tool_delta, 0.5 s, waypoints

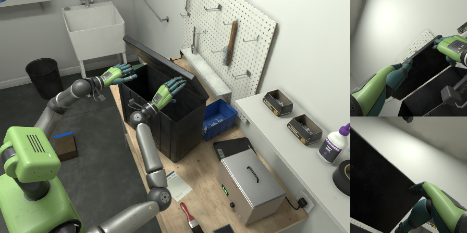R 25 765 923, 75 30 59, 23 -95 19, 96, tips 15 -13 123, 21 105 124, 3 108 125, -12 107 121, -28 104 102. L -194 758 964, 53 71 46, -54 70 -46, 0, tips 64 -96 80, 23 -81 105, 5 -84 111, -13 -79 106, -32 -68 91. Camera 2126, 1 71 70, 100 -2 0

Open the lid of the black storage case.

R509571578510500500500t500500500i500501499m500498500r500501500l500500500 L524601535501505507500t500500499i500499500m500500500r500500500l500501500
